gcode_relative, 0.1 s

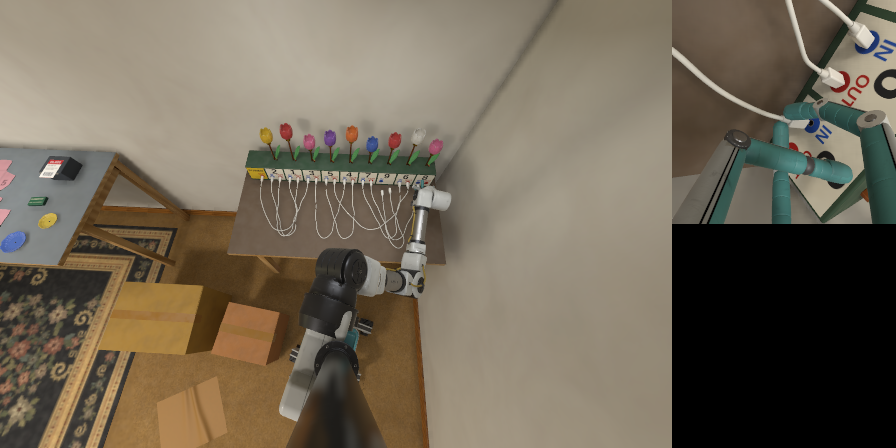R -217 -844 892, 16 -62 -77, 19 -74 64, 34, tips 0 54 154, 9 1 198, -8 1 198. Base. Head -72 66. Camera -13 -68 1991, 13 -38 -92, -95 -31 0

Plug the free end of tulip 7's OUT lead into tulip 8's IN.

G91 G1 X0.1 Y-1.3 Z-0.2 A0.0 B0.0 C0.0 S19.7
M100 (index) 0.2 0.1 1.0
